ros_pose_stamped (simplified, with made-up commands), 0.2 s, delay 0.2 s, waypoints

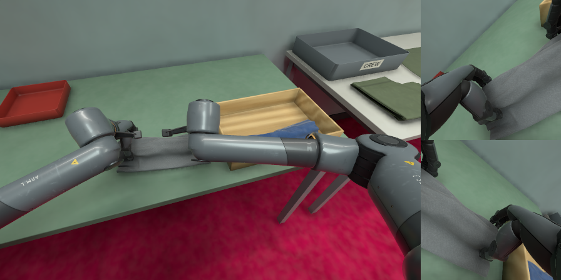R 554 46 46, -1 0 -100, 99 14 -1, 57, tips 17 10 124, 27 84 125, 6 83 124, -15 77 121. L 529 253 46, 0 -1 -100, -99 -14 1, 59, tips 16 -8 124, 27 -83 125, 6 -84 125, -15 -77 121. Base. Head 0 49. Camera 129 0 535, 66 0 -75, 0 -100 0
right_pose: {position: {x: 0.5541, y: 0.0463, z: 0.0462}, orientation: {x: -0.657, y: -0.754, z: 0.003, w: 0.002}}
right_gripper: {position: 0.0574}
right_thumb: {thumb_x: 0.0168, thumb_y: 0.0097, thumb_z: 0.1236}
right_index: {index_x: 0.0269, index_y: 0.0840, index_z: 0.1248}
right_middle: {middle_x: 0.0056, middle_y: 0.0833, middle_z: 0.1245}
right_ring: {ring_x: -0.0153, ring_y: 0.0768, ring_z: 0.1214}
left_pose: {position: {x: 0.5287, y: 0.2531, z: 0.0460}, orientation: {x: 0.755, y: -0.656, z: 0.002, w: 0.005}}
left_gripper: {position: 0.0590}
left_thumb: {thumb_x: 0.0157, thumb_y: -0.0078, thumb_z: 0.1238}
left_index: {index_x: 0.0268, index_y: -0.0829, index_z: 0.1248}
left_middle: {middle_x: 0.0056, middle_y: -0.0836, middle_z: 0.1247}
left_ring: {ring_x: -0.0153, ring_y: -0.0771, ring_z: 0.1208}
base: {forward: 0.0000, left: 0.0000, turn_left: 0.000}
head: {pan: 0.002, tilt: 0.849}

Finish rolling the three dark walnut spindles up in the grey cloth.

right_pose: {position: {x: 0.5546, y: 0.0467, z: 0.0472}, orientation: {x: -0.657, y: -0.754, z: 0.003, w: 0.001}}
right_gripper: {position: 0.0425}
right_thumb: {thumb_x: 0.0168, thumb_y: 0.0206, thumb_z: 0.1234}
right_index: {index_x: 0.0260, index_y: 0.0761, index_z: 0.1246}
right_middle: {middle_x: 0.0056, middle_y: 0.0795, middle_z: 0.1246}
right_ring: {ring_x: -0.0153, ring_y: 0.0766, ring_z: 0.1214}
left_pose: {position: {x: 0.5292, y: 0.2533, z: 0.0471}, orientation: {x: 0.755, y: -0.656, z: 0.003, w: 0.004}}
left_gripper: {position: 0.0448}
left_thumb: {thumb_x: 0.0171, thumb_y: -0.0242, thumb_z: 0.1228}
left_index: {index_x: 0.0258, index_y: -0.0742, index_z: 0.1241}
left_middle: {middle_x: 0.0056, middle_y: -0.0777, middle_z: 0.1238}
left_ring: {ring_x: -0.0155, ring_y: -0.0775, ring_z: 0.1208}
base: {forward: 0.0000, left: 0.0000, turn_left: 0.001}
head: {pan: 0.003, tilt: 0.848}
